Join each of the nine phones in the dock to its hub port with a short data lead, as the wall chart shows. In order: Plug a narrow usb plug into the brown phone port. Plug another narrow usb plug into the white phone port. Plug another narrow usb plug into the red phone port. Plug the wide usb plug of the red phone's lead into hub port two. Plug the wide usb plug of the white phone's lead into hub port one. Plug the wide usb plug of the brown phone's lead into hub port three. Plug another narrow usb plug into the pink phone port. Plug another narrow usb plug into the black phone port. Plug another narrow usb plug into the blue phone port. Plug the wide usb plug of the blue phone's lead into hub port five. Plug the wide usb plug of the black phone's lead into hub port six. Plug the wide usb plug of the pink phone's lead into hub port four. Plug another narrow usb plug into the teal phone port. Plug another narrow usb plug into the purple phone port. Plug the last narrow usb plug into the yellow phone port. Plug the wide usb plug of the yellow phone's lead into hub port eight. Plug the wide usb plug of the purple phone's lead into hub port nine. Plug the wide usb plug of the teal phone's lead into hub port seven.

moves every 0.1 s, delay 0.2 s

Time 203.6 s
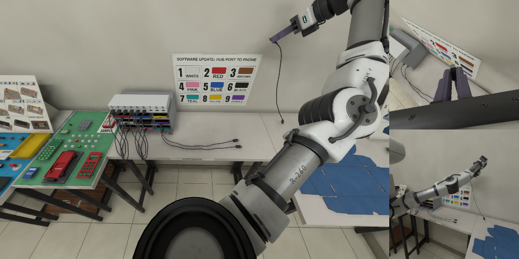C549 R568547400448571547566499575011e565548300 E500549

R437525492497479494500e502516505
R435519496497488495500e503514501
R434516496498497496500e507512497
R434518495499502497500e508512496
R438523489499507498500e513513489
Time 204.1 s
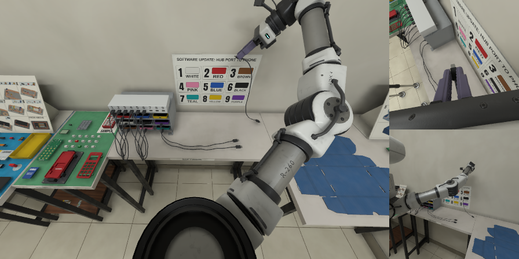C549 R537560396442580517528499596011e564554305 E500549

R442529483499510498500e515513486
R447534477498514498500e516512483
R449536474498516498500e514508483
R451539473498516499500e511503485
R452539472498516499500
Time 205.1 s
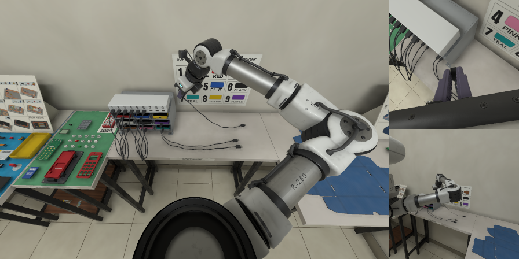C549 R480594375462586535566499575011e571558296 E500549

R464536492499532500500e463493538
R472531497500530500500e463510540
R478528500500527500500
R484525504500523500500
R488523506500519500500
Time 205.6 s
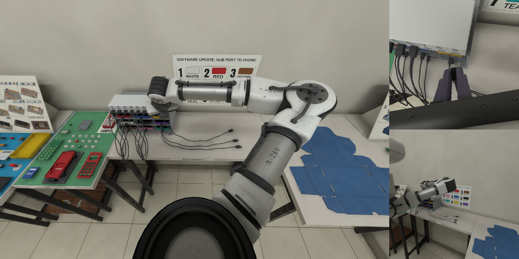C549 R460614368484586548595499532011e555552312 E500549

R492521508500514500500
R495517508500511501500
R498510506
R499503502500502500500
hold
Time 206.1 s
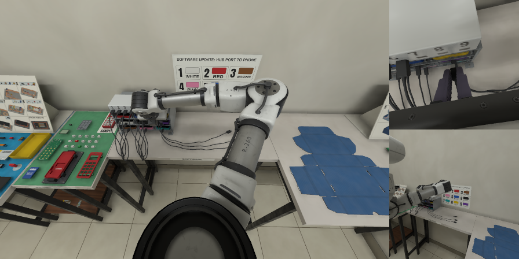C549 R454625372500586551600500501011e542557323 E500549

hold
hold
R500500502
R500499504
R500500504
R500500504e499497500
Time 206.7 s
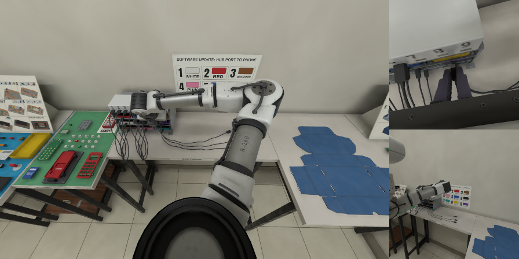C549 R454626372501586551600500499011e541558324 E500549

R500500504
R499499504
R499500504
R500500505
R500500505
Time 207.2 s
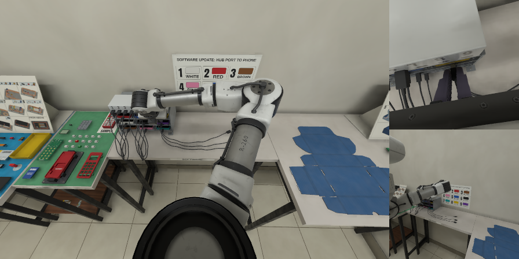C549 R454626375501586551600500499011e541557324 E500549

R500499504
R500499505
R500499507
R500499508
R500499509
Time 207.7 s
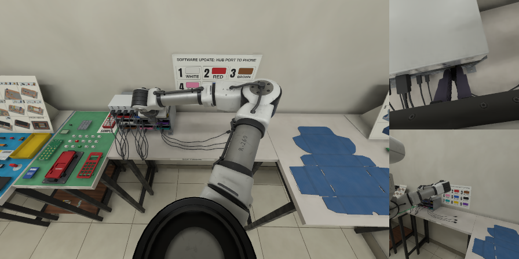C549 R454626376501587550600500500011e540558325 E500549

R500500508
R500499508
R500499510
R500499512
R500501501500500500500
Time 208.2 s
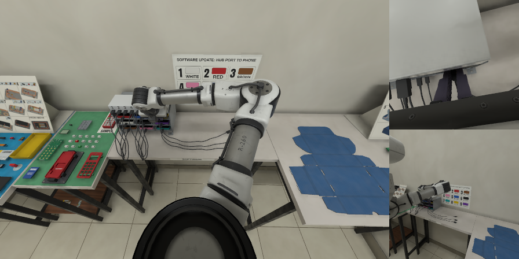C548 R454626378501587549600499500011e540558325 E500549

R500500501502500500500
hold
hold
hold
hold
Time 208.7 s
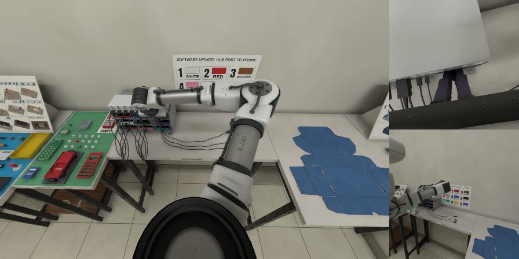C549 R454626377501587549600499500011e540559325 E500549

R500500500500500500500
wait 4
R500500500501500500510
R500500501502500501509
hold
hold
R500500500
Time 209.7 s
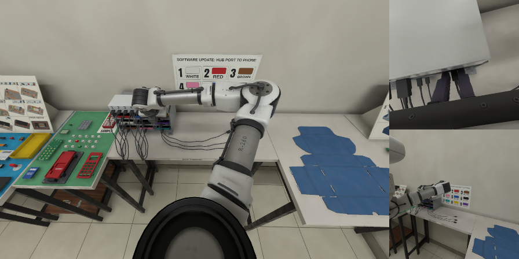C549 R454626377501586551600500499020e540559325 E500549

hold
R500495496
R500485489
R500476481498500500500
R501470474496501500500e505482492
R516476475495506501510e514483486
